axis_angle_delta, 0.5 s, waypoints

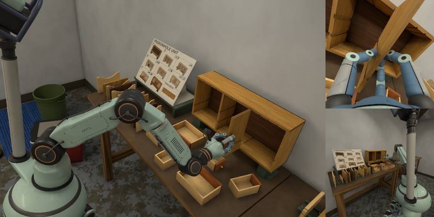R 561 -473 197, 98 -15 11, -15 -99 0, 6, tips 0 -15 146, 5 7 143, -5 7 144. Base. Camera -318 -812 943, 62 54 -57, 68 -73 6

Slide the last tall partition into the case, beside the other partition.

position: 6.3 -1.1 0.1; rotation: -0.30 -0.95 -0.08 0.2; gripper: 1.4; thumb: 0.0 2.5 -1.6; index: -2.0 -1.5 -1.7; middle: 2.2 -1.6 -1.9
base: 0.0 0.0 0.0
